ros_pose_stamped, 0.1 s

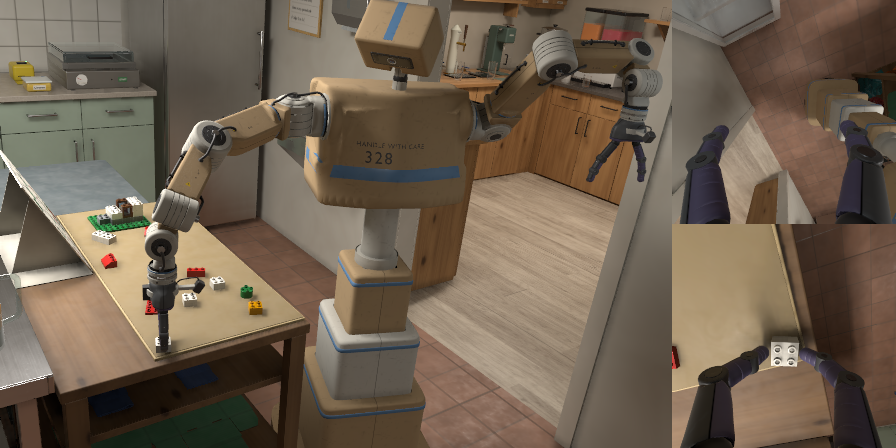R 375 -608 34, 0 0 -100, 100 3 0, 35, tips 0 -26 146, 0 26 147. L 300 500 383, 0 0 -100, 0 -100 0, 126, tips 0 75 146, 0 -74 147. Base. Camera 1598 -609 831, -88 26 -38, 25 96 9
right_pose: {position: {x: 0.3749, y: -0.6080, z: 0.0335}, orientation: {x: 0.696, y: 0.718, z: 0.000, w: 0.001}}
right_gripper: {position: 0.0350}
right_thumb: {thumb_x: 0.0000, thumb_y: -0.0257, thumb_z: 0.1459}
right_index: {index_x: 0.0000, index_y: 0.0259, index_z: 0.1466}
left_pose: {position: {x: 0.3001, y: 0.5002, z: 0.3828}, orientation: {x: -1.000, y: 0.000, z: 0.001, w: 0.000}}
left_gripper: {position: 0.1261}
left_thumb: {thumb_x: 0.0000, thumb_y: 0.0745, thumb_z: 0.1460}
left_index: {index_x: 0.0000, index_y: -0.0741, index_z: 0.1465}
base: {forward: 0.0000, left: 0.0000, turn_left: 0.000}

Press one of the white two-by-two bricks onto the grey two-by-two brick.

right_pose: {position: {x: 0.3753, y: -0.6080, z: 0.0338}, orientation: {x: 0.696, y: 0.718, z: 0.000, w: 0.002}}
right_gripper: {position: 0.0250}
right_thumb: {thumb_x: 0.0000, thumb_y: -0.0200, thumb_z: 0.1459}
right_index: {index_x: 0.0000, index_y: 0.0203, index_z: 0.1466}
left_pose: {position: {x: 0.3002, y: 0.5003, z: 0.3827}, orientation: {x: -1.000, y: 0.000, z: 0.001, w: 0.000}}
